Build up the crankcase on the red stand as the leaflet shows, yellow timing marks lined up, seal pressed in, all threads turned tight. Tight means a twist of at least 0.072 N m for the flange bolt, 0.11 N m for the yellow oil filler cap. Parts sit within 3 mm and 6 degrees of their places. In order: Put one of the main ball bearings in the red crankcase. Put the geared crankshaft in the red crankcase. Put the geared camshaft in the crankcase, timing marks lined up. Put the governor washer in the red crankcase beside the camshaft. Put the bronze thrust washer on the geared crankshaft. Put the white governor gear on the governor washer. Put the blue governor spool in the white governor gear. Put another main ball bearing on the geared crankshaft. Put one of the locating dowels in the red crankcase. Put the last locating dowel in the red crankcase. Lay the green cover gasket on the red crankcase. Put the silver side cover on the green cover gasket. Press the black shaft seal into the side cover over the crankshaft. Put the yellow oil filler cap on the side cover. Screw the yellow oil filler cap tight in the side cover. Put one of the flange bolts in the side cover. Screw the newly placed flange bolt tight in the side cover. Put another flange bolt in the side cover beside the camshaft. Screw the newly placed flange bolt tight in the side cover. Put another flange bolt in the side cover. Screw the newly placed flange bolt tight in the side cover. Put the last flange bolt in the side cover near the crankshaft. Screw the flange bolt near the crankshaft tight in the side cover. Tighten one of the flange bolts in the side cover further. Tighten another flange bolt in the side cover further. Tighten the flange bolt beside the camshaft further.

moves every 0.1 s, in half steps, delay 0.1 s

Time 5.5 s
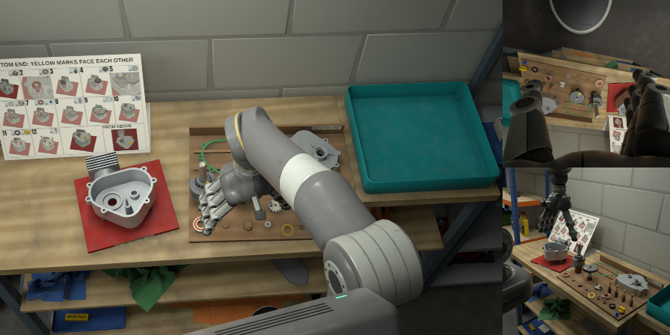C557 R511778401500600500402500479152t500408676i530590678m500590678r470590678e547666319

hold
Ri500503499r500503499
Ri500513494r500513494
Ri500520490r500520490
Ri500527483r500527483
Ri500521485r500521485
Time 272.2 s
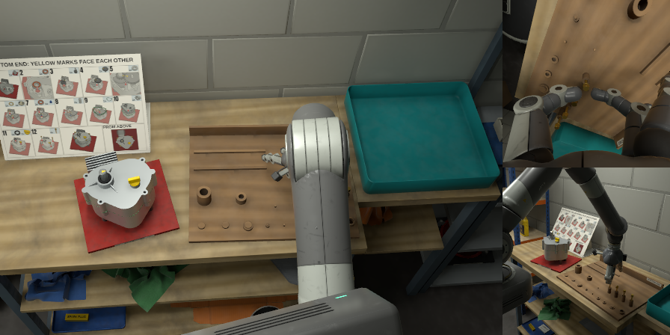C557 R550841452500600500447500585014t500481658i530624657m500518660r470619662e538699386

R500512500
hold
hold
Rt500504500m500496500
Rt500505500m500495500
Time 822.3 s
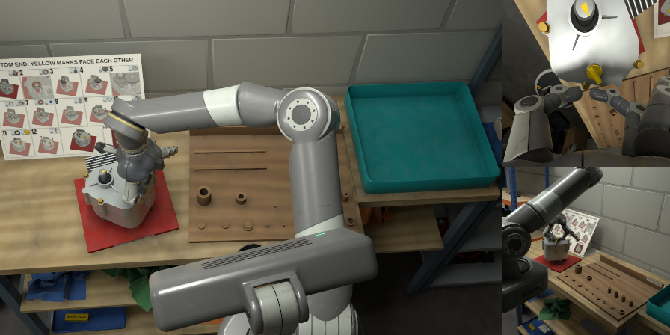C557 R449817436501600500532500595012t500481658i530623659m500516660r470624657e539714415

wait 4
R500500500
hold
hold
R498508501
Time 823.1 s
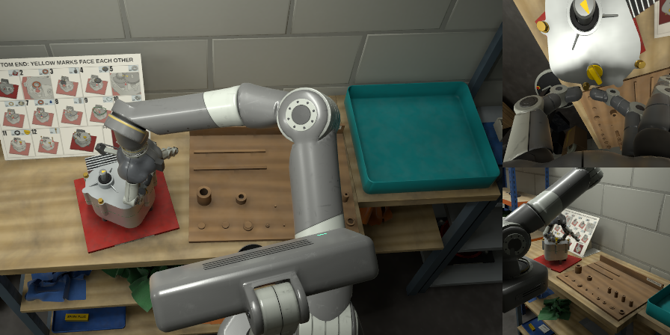C557 R449817436501600500532500595012t500481658i530623659m500516660r470624657e539714415

R497516503499500502500
R498514501
R500508500
hold
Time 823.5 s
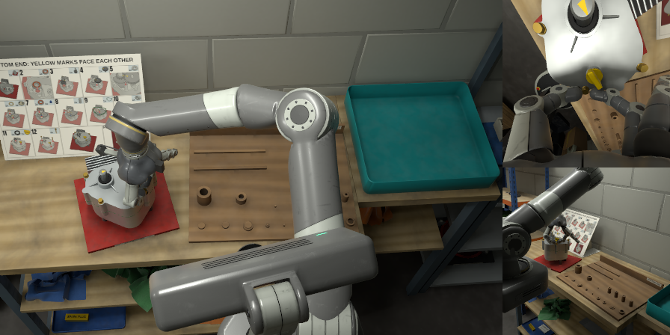C557 R448820437500600500532500595012t500481658i530623659m500516660r470624657e538716416

hold
hold
Rt500505500i500502498m500495500
hold
Rt500505500m500495500
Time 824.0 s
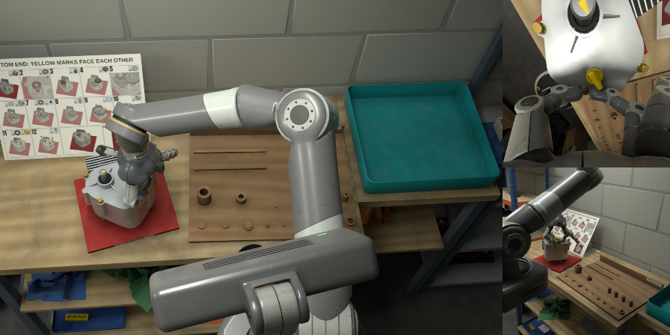C557 R448820436500600500532500595006t500484658i530622659m500513660r470624657e538716416

Rt500500499m500499500
Rt500502498i500501499m500495497r500498502
Ri500499500r500497503
Rt500503498i500499501m500495497
Rm500495497r500497502
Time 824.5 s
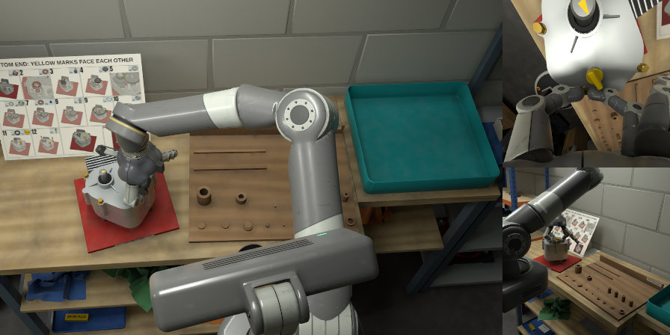C557 R448820437500600500532500595004t500485658i530619662m500512660r470622659e538716416

R500502500t500504498i500501499m500494497r500498502
Rm500493497r500498502
R500506500t500505498i500498501m500492496r500495504
R500508500500502500500i500497503r500497502
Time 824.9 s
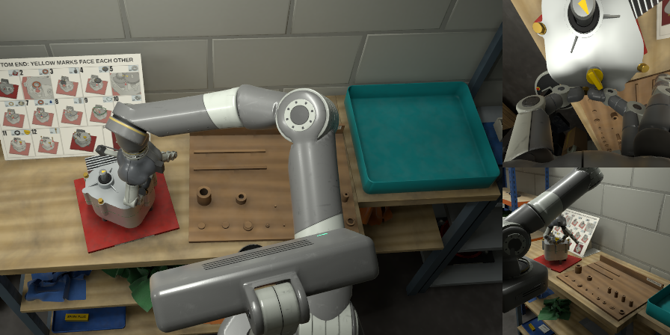C557 R448820437500600500532500595004t500485658i530619662m500512660r470618663e538716416

R500512500500506500500t500505497i500495504m500491495r500499501
R500514500500508500500t500506497i500494504m500490495r500502498
R500514500500514500500i500497502m500489495
R502514501500526500500i500497502m500488495r500501499
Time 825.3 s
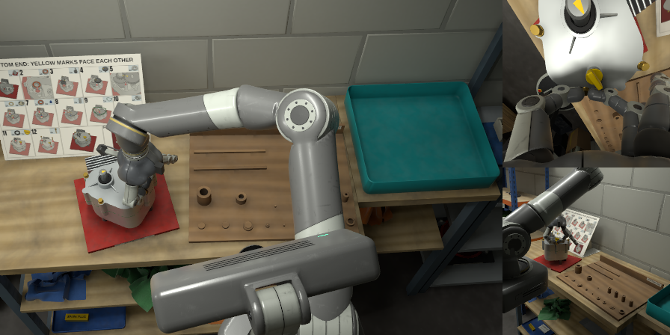C557 R448820436499600500538500592004t500485657i530613667m500512659r470615665e538716416

R502514501501532498500t500507497i500496503r500496503e499508504
R500514500499534498500m500487494r500494504
R500514500498536499500
R500514500500536500500t500508497i500498501m500485493r500496502
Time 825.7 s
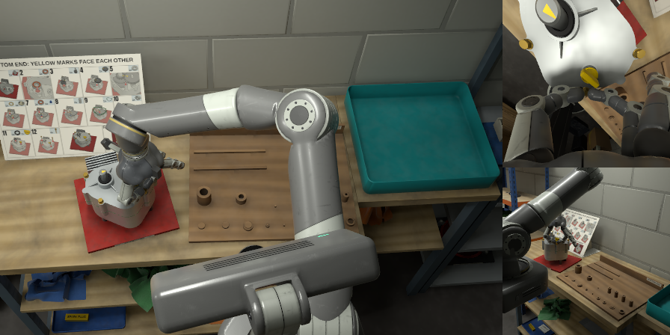C557 R448820437500600500561500579004t500485657i530609669m500512659r470610668e538716416

R500514500500534500500t500509496r500495503
R500514500498534499500i500498501m500484492r500495503
R500514500498536499500i500497502m500483492r500495503
R500514500501536498500t500510496i500496502m500482491r500496502e497506503
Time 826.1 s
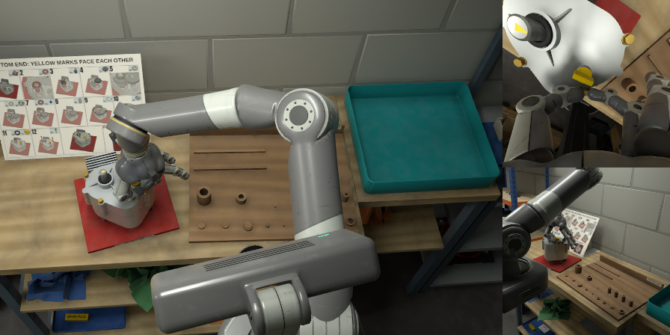C557 R448820437499600500580501560004t500485657i530606671m500512659r470605671e538715415

R501514498501526498500
R500514500500512500500t500511495i500497502m500481490r500497502
Ri500496502m500481489r500497502
Rt500512494i500496502m500480489r500497502
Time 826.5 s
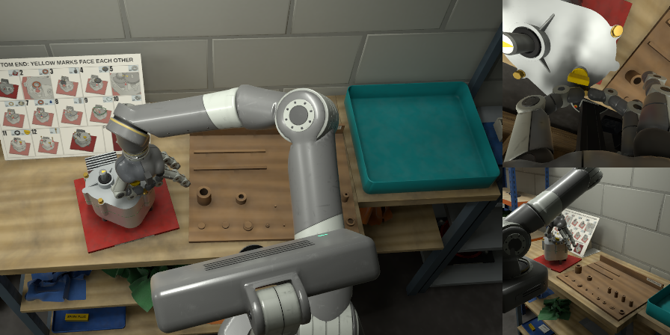C557 R448821437499600500586500550004t500485657i530602673m500512659r470601673e538715415

Rm500479488r500497501
R501508498t500506497i500501500m500489495r500499500
R499502498498498499500t500499500i500502499m500499500r500502499
R499498498498494499500t500498500m500501500
R499494498500492500500t500497500m500503500
